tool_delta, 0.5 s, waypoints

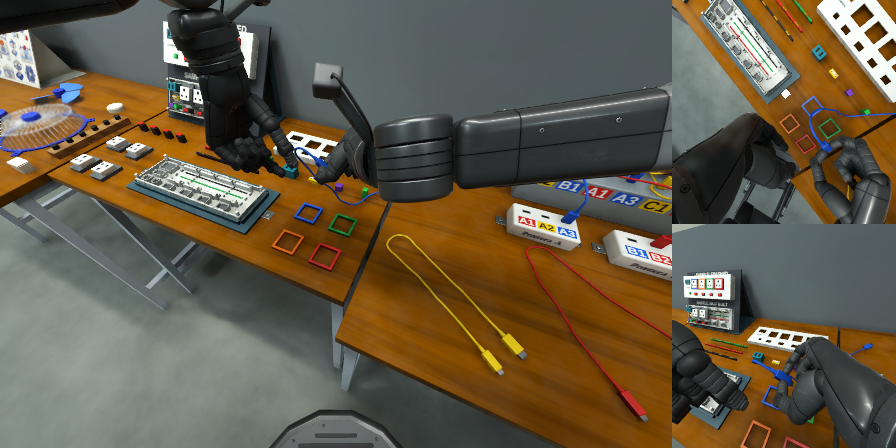R -23 267 348, -62 74 26, 35 -4 93, 2, tips 18 34 106, 18 58 108, 7 45 63, -11 43 56, -22 42 51. L -79 227 308, 64 71 -30, 64 -71 -30, 10, tips 15 -29 124, 15 -64 125, 6 -44 75, -10 -40 66, -22 -39 60. Base. Head 0 36. Camera 424, 0 76 65, 100 0 0

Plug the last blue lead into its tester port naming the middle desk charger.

R518482507497504508498t501510495i502490495m500500500r500500500l500500500 L505500503500500500501t500500500i500500500m500500499r500500500l500500500 B500500500 E499500
